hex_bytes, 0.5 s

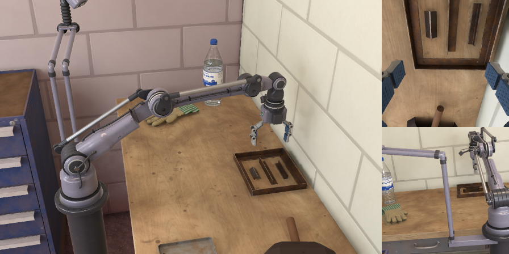R 276 866 1309, 0 100 -1, 98 0 19, 106. Camera 1020, 0 52 85, 100 0 0

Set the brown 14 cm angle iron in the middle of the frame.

done
